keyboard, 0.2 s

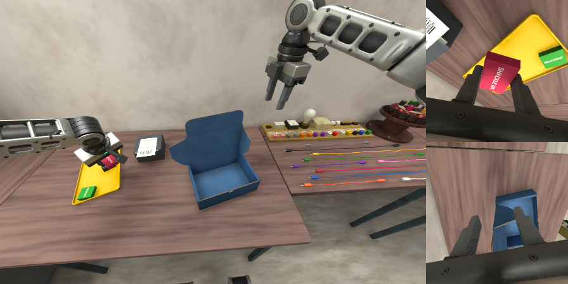R 198 221 422, -2 100 1, 33 2 -94, 50. L -391 417 341, -34 89 29, -61 3 -79, 43. Base. Camera 536, 0 69 72, 100 0 0

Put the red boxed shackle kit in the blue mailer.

L> d44 s21 k1 e6 x2
